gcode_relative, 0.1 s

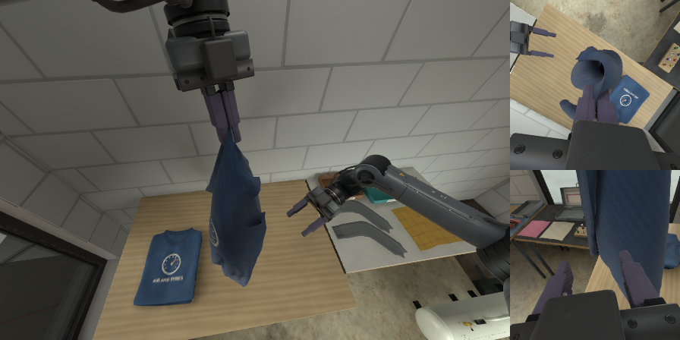R 455 -174 533, -36 87 -34, 93 38 0, 61. L 464 -2 872, -28 -12 -95, -37 93 0, 6. Base. Head -8 48. Camera 238 -11 1038, 66 -9 -74, -14 -99 0

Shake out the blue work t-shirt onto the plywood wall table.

T1 G91 G1 X-2.8 Y5.5 Z-0.5 A0.0 B0.0 C0.0 S56.7
T2 G91 G1 X0.0 Y0.0 Z0.0 A0.0 B0.0 C0.0 S7.0
